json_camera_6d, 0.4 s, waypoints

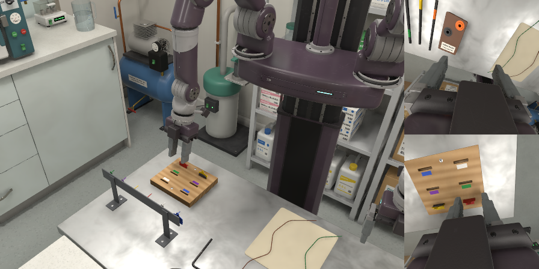R -73 65 1126, -12 87 48, -78 -38 49, 40. L 398 233 760, 0 81 59, -88 -28 38, 94. Base. Camera 781, 0 -81 -59
{"right": {"position": [-0.073, 0.065, 1.126], "rotation": [-0.613, 0.315, -0.725, -0.781, -0.382, 0.494], "gripper": 0.040}, "left": {"position": [0.398, 0.233, 0.760], "rotation": [-0.470, 0.521, -0.712, -0.882, -0.276, 0.381], "gripper": 0.094}, "base": [0.000, 0.000, 0.000]}

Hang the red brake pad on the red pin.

{"right": {"position": [-0.057, 0.064, 1.133], "rotation": [-0.613, 0.319, -0.723, -0.781, -0.380, 0.495], "gripper": 0.040}, "left": {"position": [0.398, 0.234, 0.760], "rotation": [-0.470, 0.520, -0.713, -0.882, -0.276, 0.381], "gripper": 0.094}, "base": [0.000, 0.000, 0.000]}
